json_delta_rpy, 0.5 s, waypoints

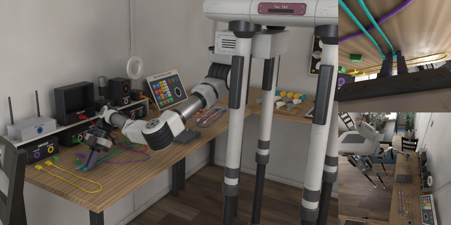R 669 316 16, 2 57 -82, -100 3 0, 11. Base. Camera -345 1243 665, 53 -79 -30, -83 -56 1

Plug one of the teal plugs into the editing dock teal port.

{"arm": {"position": {"x": 1.2, "y": -5.9, "z": 26.2}, "rotation": {"roll": -0.2, "pitch": 0.1, "yaw": -1.6}, "grip": 0.00}, "base": {"forward": 0.1, "left": 0.0, "turn_left": 0.0}}
